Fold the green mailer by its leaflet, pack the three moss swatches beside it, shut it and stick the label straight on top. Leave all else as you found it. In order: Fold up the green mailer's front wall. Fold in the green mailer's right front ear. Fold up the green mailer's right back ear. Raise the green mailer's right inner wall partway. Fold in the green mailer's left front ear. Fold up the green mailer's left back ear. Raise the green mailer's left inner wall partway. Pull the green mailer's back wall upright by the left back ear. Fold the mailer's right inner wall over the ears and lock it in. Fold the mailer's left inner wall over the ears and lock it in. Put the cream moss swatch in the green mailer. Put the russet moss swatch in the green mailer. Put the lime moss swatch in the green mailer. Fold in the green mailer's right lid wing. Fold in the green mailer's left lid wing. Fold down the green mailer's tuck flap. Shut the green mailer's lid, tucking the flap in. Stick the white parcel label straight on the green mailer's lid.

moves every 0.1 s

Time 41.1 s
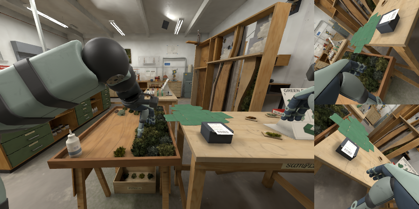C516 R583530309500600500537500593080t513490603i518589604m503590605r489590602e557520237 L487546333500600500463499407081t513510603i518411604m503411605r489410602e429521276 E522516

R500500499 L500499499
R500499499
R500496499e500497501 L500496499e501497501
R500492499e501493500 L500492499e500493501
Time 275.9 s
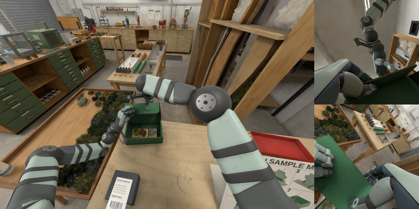C543 R480610364501600490494510599057t513504605i518574606m504574605r490574602e528544295 L464611354572504570501600494003t511472605i515458605m503455605r488452605e395602285 E500543

Rt500507500i500498500m500497500 L498503485t500505500i499493501m500495500r500495500e491503489
Rt500511500i500495500m500496500 L492504473t501507499i500487499m500490500r501491499e481504478
Rt500512499i500494500 L487502468t501509499i501482498m500489500r501490497e477504472
Rt500499500i500501500m500502500 L484499470499501502500t501495500i503494500m500502501r501505498e476498471
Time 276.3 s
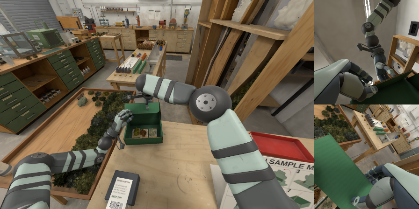C543 R480610364501599490494510599047t512510605i518570606m504570605r490574602e528544295 L461612346572505569501600493019t512478604i514448605m503446605r489444603e389603277 E500543

Rt500495500 L479496476495502509500t501493500i503505500m500504500e469479466
Rt500493500 L474494481490502517500t501493500i502504500m500505500r500506499
L469491485487502521500t500494500i501505499m500504500r500505499
Rt500499500 L468491487486502521500i500505500m500505500r500506500
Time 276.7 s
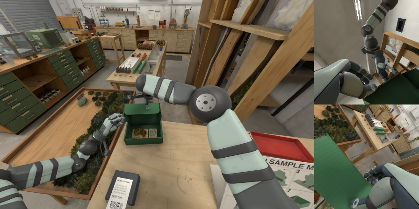C543 R481610364501599490494510599057t512503604i518573606m504573605r490574602e528544295 L450611338570527566480596481009t513471604i517449605m503450605r490452602e375590260 E500543

L468492491486503522500t500496500i500504500m500505500r500505500
Rt501502500 L471495497486503522500t500495500i500505500m500505500r500504500
L473499506487502520500t500495500i500506500m500504500
Rt500503500 L477505513488502518500t500498500i500503500m500501500
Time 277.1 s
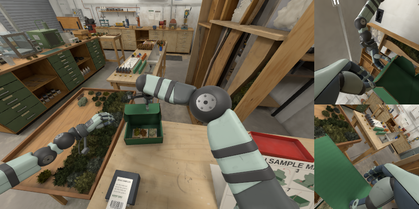C543 R481610365501599490494510599058t513502604i518573606m504573605r490574602e528544296 L437610337559559556452581466000t513466605i518455606m503457605r490457602e370581242 E500543

Rt500504500 L480511520488502518500t501493498i500505498m501503499
L483515525488501519500t501485494i499509496m501505498
Rt500505500 L487520526486502523500t502478490i499512495m501507497
L489526526482503528500t502487495i499508497m500504498
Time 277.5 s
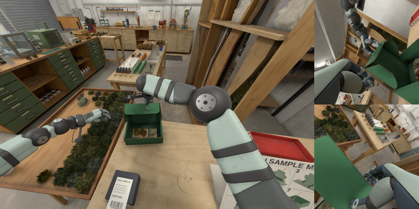C543 R481610364501599490494510599056t513504604i518573606m504573605r490574602e528544296 L428617346540581542431557456000t512462604i517457605m504459605r490458602e371577250 E500543

Rt500505501 L490531526480503531500t501497499i500503499m500501500
L492531524482502530500t501500499i500502499
L495520514488502520500t500499499
Rt500504500
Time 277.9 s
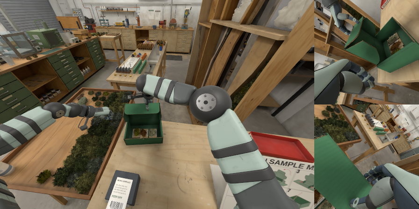C543 R481610364501599490494510599055t513505605i518573606m504573605r490574602e528544295 L423629355506598520415516450000t512464604i518456605m504459605r490458602e379569269 E500543

Lt500497499
hold
hold
L502500500
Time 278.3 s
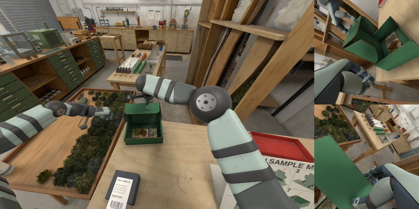C543 R481610364501599490494510599053t512507605i518573606m504573605r490574602e528544296 L423629355505598519415514450000t512464604i518456605m504459605r490458602e380569270 E500543

L502500501
L502500501
Rt500502500
hold
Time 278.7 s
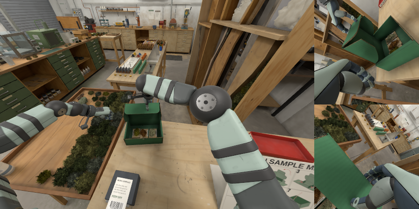C543 R481610364501599490494510599054t513506605i518573606m504573605r490574602e528544295 L423629355505598519415514450000t512464604i518456605m504459605r490458602e380569270 E500543

Rt500501500
hold
R502501500499500500500t500502500r500499500
R502503501497500500500t500502500
R501505502495500500500r500499500 Li500503499
